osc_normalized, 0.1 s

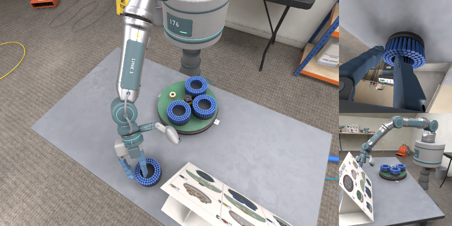R 821 252 39, 40 42 -82, -73 68 -1, 30. Base. Camera 871 437 694, -41 -31 -86, -54 84 -5

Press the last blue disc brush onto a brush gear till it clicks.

[0.000, 0.000, 0.000, 0.000, 0.000, 0.000, 1.00, 0.000, 0.000, 0.000]
